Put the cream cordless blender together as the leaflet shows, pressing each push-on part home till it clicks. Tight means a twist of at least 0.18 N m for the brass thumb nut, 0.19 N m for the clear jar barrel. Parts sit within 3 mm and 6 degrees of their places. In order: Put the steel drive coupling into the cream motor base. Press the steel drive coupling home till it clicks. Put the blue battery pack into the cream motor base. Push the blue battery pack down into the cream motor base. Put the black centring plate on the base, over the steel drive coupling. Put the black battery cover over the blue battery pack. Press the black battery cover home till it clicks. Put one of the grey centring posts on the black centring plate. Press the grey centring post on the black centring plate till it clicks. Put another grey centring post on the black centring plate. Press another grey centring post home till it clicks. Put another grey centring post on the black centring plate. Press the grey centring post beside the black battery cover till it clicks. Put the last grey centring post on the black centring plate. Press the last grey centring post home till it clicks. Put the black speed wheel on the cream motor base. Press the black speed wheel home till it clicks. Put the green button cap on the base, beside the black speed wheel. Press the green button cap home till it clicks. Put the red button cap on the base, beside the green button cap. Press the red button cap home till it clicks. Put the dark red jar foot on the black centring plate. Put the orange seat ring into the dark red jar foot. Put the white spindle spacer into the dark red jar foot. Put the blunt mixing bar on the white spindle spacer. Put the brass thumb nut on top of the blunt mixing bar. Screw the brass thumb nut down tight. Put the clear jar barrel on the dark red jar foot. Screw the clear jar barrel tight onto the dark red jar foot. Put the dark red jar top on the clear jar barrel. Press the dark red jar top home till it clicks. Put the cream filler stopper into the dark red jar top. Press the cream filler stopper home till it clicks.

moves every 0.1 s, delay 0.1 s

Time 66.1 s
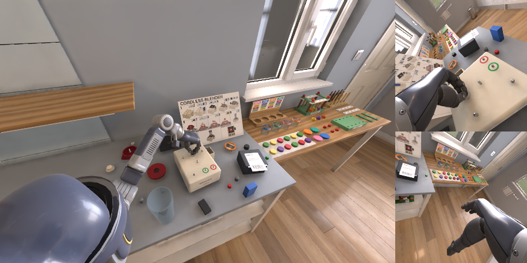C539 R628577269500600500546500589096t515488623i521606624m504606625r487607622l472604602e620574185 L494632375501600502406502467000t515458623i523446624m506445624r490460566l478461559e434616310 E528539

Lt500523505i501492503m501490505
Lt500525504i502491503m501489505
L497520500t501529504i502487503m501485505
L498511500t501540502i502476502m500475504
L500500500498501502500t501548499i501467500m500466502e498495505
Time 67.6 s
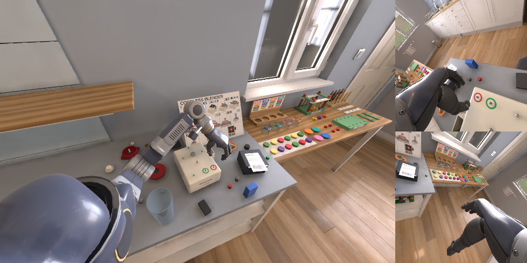C539 R628576268500600500546500589096t515488623i521606624m504606625r487607622l472604602e620573183 L524619356497600501405497531040t515481624i524426625m506426626r490460566l478461559e448603325 E528539

L541506474499528498500e538488509
L540510473499528499500
L540516471499527499500
L539519471500526499500
L531521474500521499500
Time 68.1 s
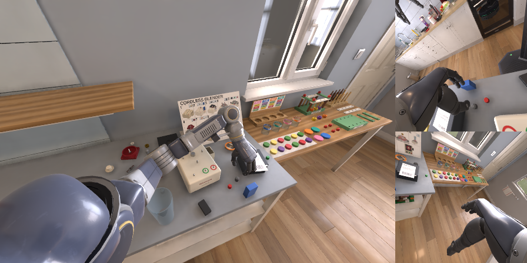C539 R628577268500600500546500589096t515488623i521606624m504606625r487607622l472604602e620573183 L548624342499600501435499576040t515481624i524426625m506426626r490460566l478461559e470597330 E528539

L522521480500515499500
L512519489500509499500
L504515496500504499500
L499509499
L498503499500501500500
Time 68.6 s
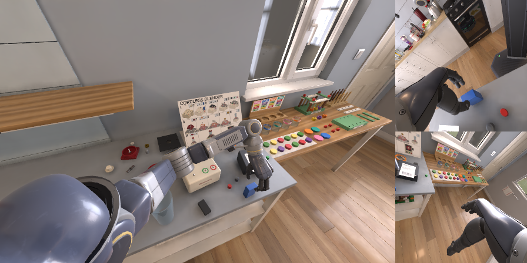C539 R628577268500600500546500589096t515488623i521606624m504606625r487607622l472604602e620573184 L559635333500600500457500590040t515481624i524426625m506426626r490460566l478461559e483596327 E528539

hold
hold
L502504502500499499500t500498500i500502500m500502500
L503509503t500492499i499504500m500504499
L502513502500499500500t500498500i500502500m500502500
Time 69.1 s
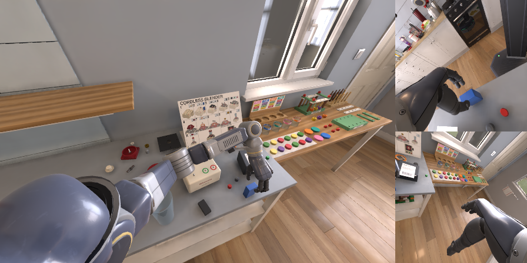C539 R628577268500600500546500589096t515488623i521606624m504606625r487607622l472604602e620573184 L560637334500600500457500590040t515481624i524426625m506426626r490460566l478461559e484596327 E528539

L500514501t500491498i499505499m500505498r500499499
L499511500t500503500i500499500m500499500r500500501
L499508499r500500501
hold
hold
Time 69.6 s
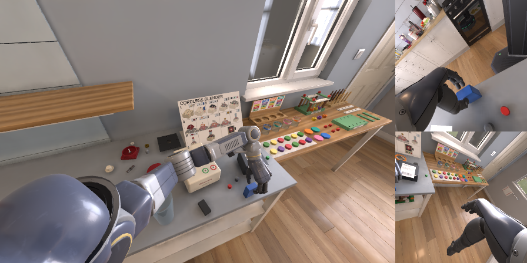C539 R628577268500600500546500589096t515488623i521606624m504606625r487607622l472604602e620573183 L561643334500600500456500590033t515477624i523429625m506429625r490460566l478461559e485598326 E528539

hold
L498500500t500496500i500503500m500504500
Li500504500
Lt500496500i500504500m500504500
L499500499t500497500i500504500m500504500
Lt500497500i500504500m500504500e500497502
